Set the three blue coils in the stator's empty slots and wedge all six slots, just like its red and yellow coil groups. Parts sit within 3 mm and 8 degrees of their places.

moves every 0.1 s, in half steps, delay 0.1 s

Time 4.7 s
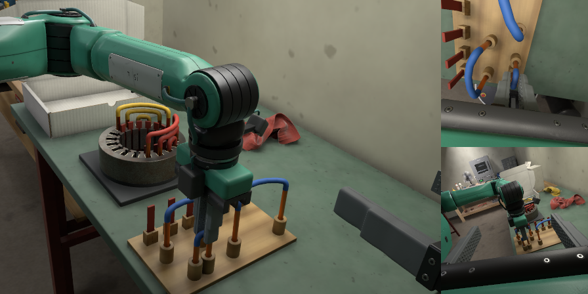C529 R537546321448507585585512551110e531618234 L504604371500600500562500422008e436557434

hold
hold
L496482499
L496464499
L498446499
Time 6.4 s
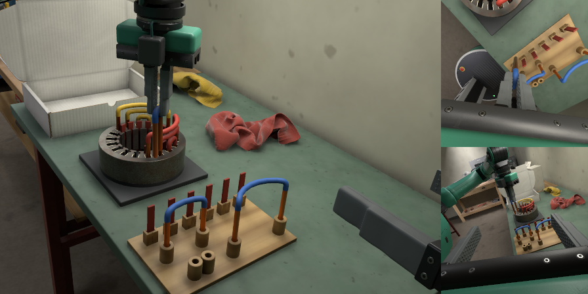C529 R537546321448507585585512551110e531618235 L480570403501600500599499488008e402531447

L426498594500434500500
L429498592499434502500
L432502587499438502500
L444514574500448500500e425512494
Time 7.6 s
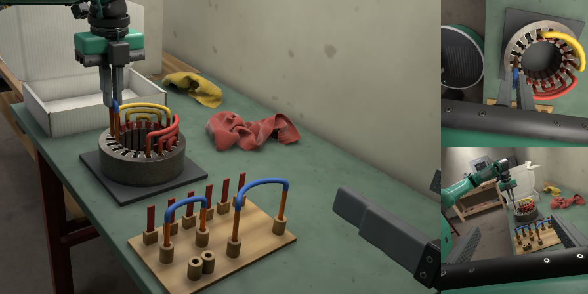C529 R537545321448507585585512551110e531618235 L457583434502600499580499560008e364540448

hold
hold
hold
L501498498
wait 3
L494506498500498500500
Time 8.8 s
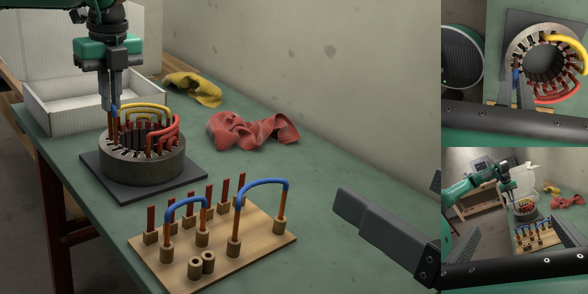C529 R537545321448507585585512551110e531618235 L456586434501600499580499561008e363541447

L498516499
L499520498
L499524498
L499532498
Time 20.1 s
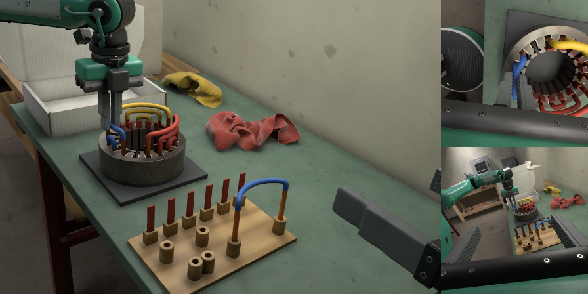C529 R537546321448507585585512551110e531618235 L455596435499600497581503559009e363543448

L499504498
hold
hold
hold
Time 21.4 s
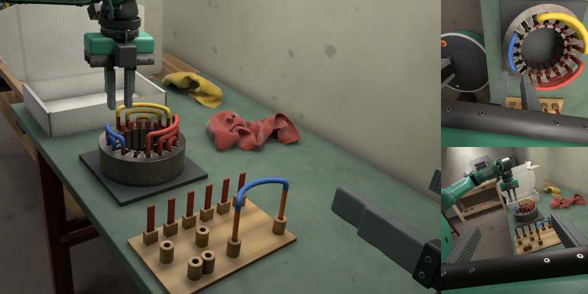C529 R537545321448507585585512551110e531618235 L463582430499600497590502543023e372537449

L592500445501562498500
L592500447501562496500e608494493
L592502447501562496500e603494487
L590502446501564496503e603496481
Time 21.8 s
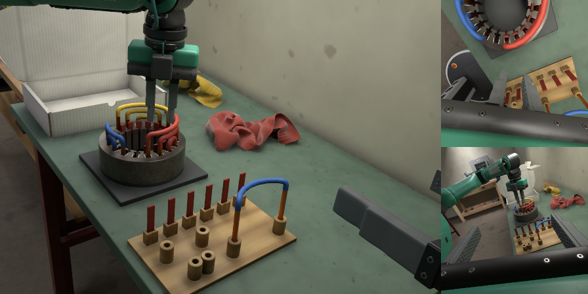C529 R537546321448507585585512551110e531618235 L483582418499600498600501498023e396536448

L592502447501564498500
L592502447501562498500
L587502447501560496500
L582502452501556496500
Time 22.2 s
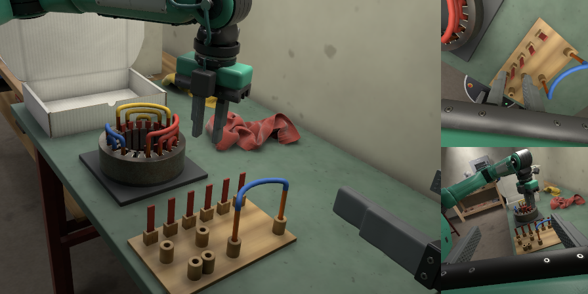C529 R537546321448507585585512551110e531618235 L504583406498600499587501451026e419536443

L569506459501546498500
L555510467501534498503
L535514479499520498500
L520518489
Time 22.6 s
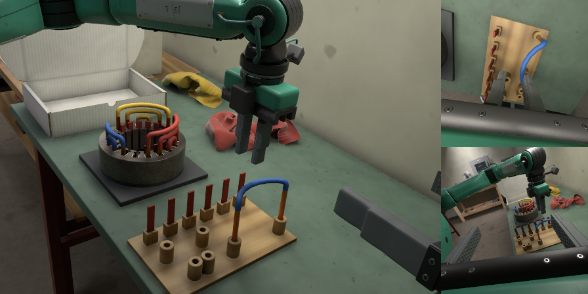C529 R537546321448507585585512551110e531618235 L520585397499600500565501424028e435537435

L507512496
hold
hold
hold
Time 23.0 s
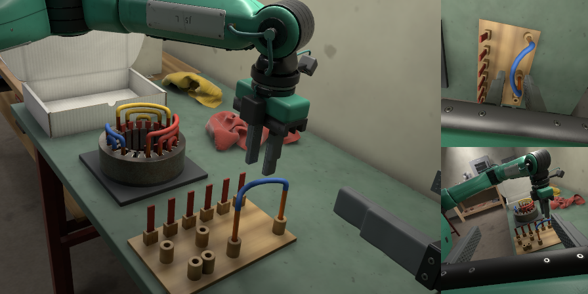C529 R537546321448507585585512551110e531618235 L523587395500600500562500422029e438538433

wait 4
L496498501
hold
L496498501
hold
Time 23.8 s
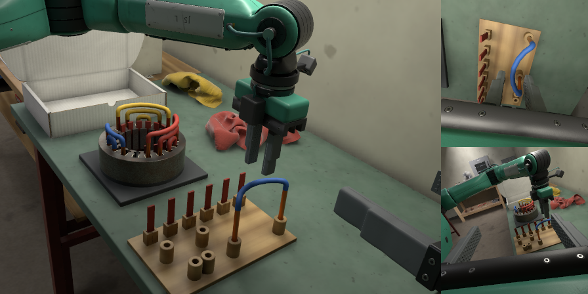C529 R537546321448507585585512551110e531618235 L523587395500600500562500422029e437538433

hold
L496506501
L496516501
L496524501
L496528501
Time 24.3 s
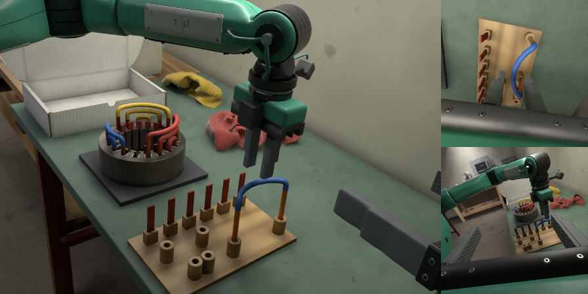C529 R537546321448507585585512551110e531618235 L523590395500600500562500422029e437539434

L496526501
L496522501
L496516499
L496510499
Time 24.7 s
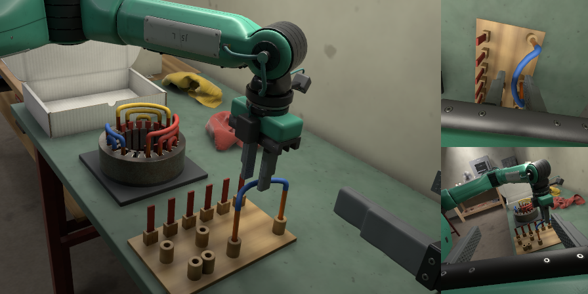C529 R537546321448507585585512551110e531618235 L522596395500600500562500422029e437542434

hold
hold
L498498499500502500471
hold
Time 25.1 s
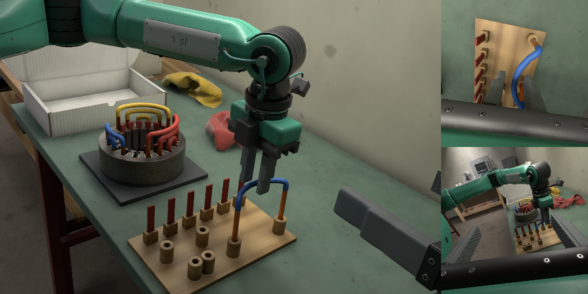C529 R537546321448507585585512551110e531618235 L522597395500600500562500422028e437543434

hold
L498498501
hold
hold
L498482501
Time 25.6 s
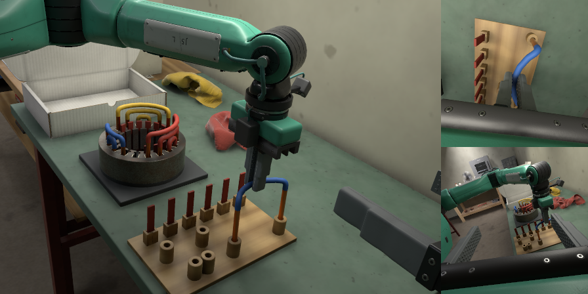C529 R537546321448507585585512551110e531618235 L522597395500600500561500421009e437543434

L498462501
L498442501
L496426499
L496408499
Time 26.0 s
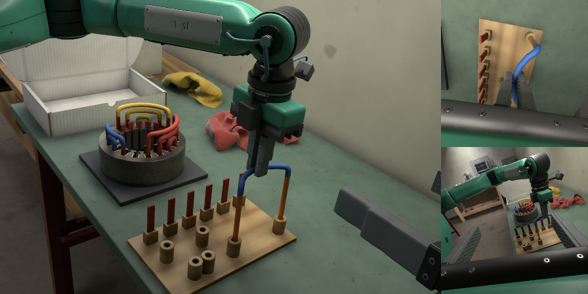C529 R537546321448507585585512551110e531618235 L522588395500600500562500421009e437540434

L493396502501496498500
L476400512500486500500
L454416525500472500500
L426446542500454500500e434470529
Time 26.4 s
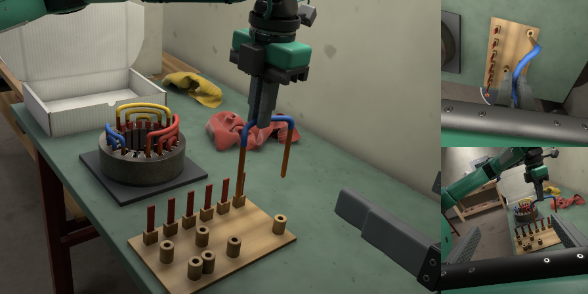C529 R537546321448507585585512551110e531618235 L519567397500600500568500426009e435529433

L404474554499438502500
L394490560498432501500
L393498557498432501500
L393500557499430504500
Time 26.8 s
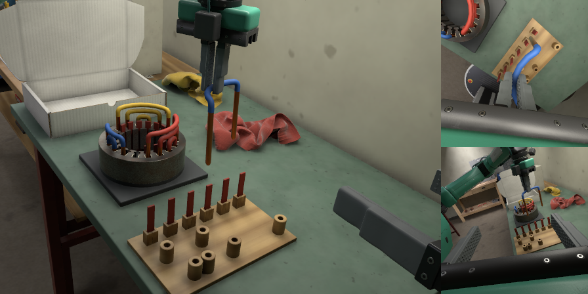C529 R537546321448507585585512551110e531618235 L499562409500600499593499464009e416525442

L392498559499430504500
L394498560499430504500
L394500560499430504500
L397500557499434504500e391510503
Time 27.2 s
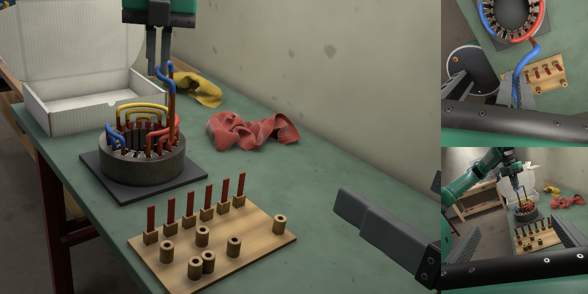C529 R537546321448507585585512551110e531618235 L476562422499600498599501517009e391527447

L403504552499438502500e397510496
L422524541499450502500
L444544528499464502500
L473554515499482502500
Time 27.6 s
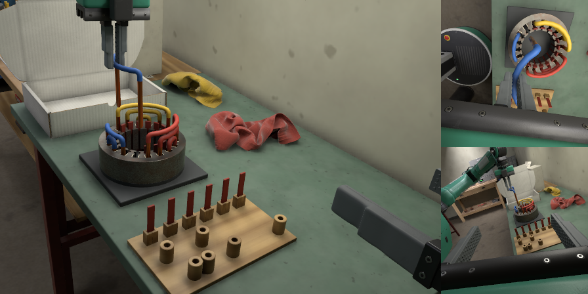C529 R536545321448507585585512551110e531618235 L457566433499600497583502556009e369530447

L493554504
L499542498502500501500
L499528496
L499512498
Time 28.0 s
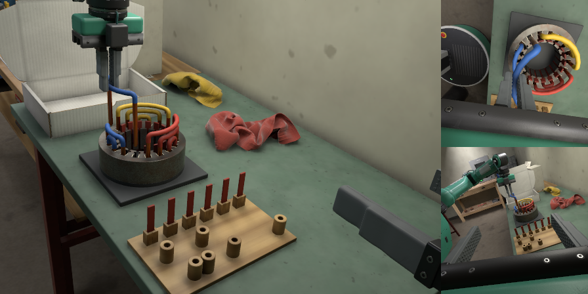C529 R537546321448507585585512551110e531618235 L455577435499600497580503561009e364535447

hold
hold
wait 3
L501498496
hold
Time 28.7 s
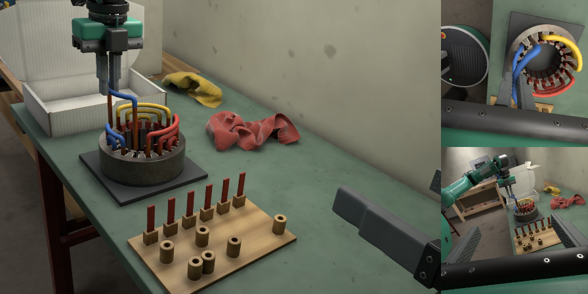C529 R537546321448507585585512551110e531618235 L455578435499600497580503560009e364536447

hold
hold
L501504498500502500500
L501510496501504498500
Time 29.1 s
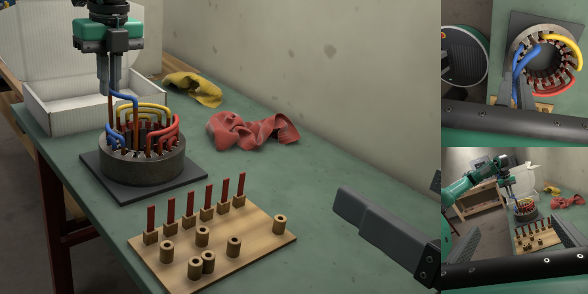C529 R537546321448507585585512551110e531618235 L456578434499600497580503560009e364536447

L499514498
L499516498
L499518498
L499522498
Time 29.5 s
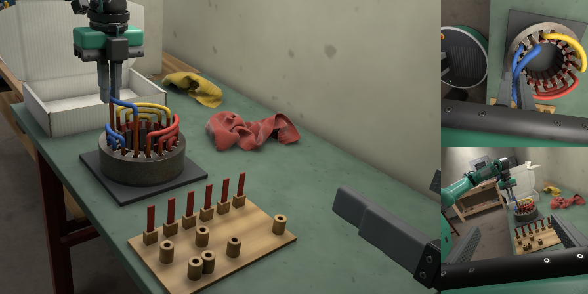C529 R537545321448507585585512551110e531618235 L456582434499600497581502559009e364537447

L498530499
L498538499
L499538498e502506501
L499534498
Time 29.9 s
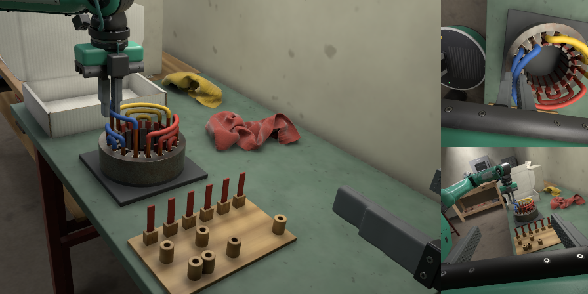C529 R537546321448507585585512551110e531618235 L456590434499600497581502559009e363540447

L499522498
L499514498500500500511
L499506498
hold
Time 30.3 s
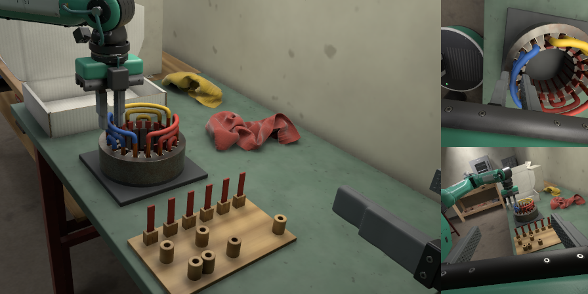C529 R537545321448507585585512551110e531618235 L456595434499600497581502559020e363541447

hold
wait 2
L498480499
L501464498500502500500
L505454495500510500500
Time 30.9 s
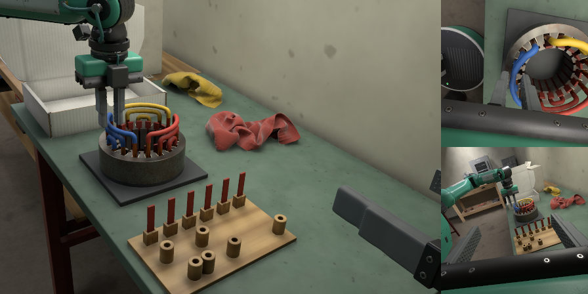C529 R537546321448507585585512551110e531618235 L456592434500600497581502559020e363541447

L511454491500522500500
L518466486500538500500
L526482482502552501500
L531492478502560499500
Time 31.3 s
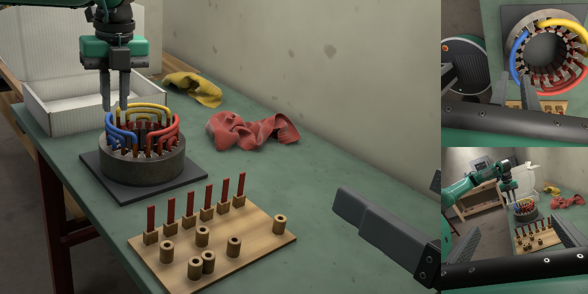C529 R537545321448507585585512551110e531618235 L459584432499600498592502540020e367538448

L534498476501566498500e545490504
L534500476500566500500
L534498476500566500500
L534500476500566500500
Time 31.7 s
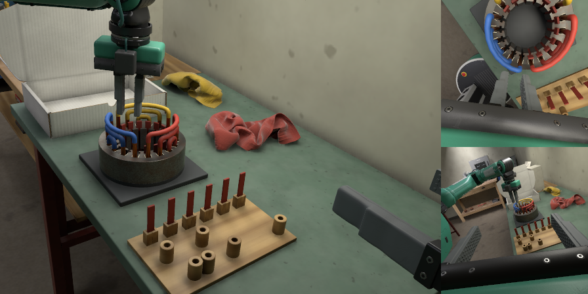C529 R537546321448507585585512551110e531618235 L467584427498600499600502491020e376536449

L533500478501566498500
L533500478501566498500
L534500476502566501503
L534500476501566502500
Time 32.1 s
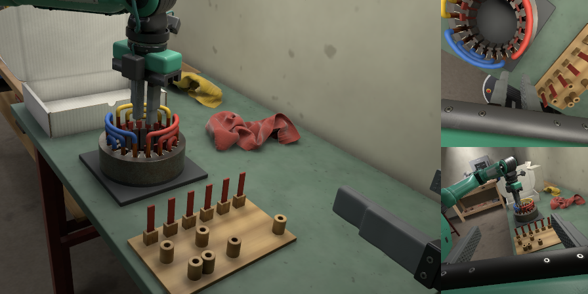C529 R537545321448507585585512551110e531618235 L474584422498600501583503444021e385537449

L536500477499568502500e544496498
L533500478498566501500e547494494
L533500478499566502500
L533500478500566500500
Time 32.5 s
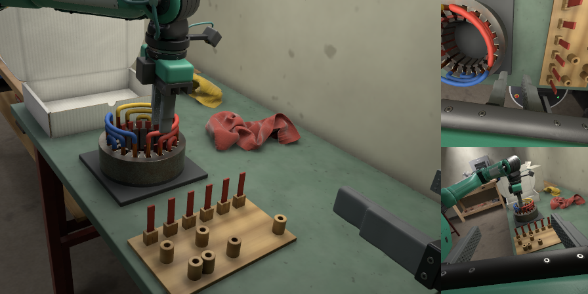C529 R537546321448507585585512551110e531618235 L482585417496600502545504411023e396536448

L534500476499566502500
L534500476499566502500
L533500478499566502500
L533500478499566502500
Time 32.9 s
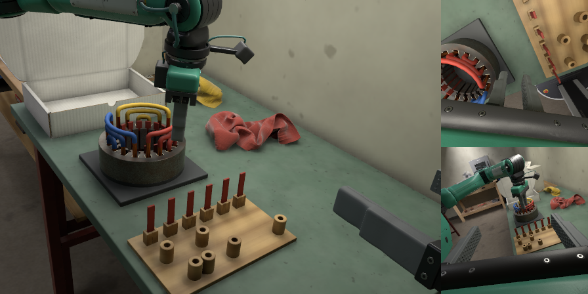C529 R537546321448507585585512551110e531618235 L490585412496600505495504400023e406537447

L533500478497566503500e545498488
L533504478497566503500e545498486
L533506478499564504500
L529508479499554502500
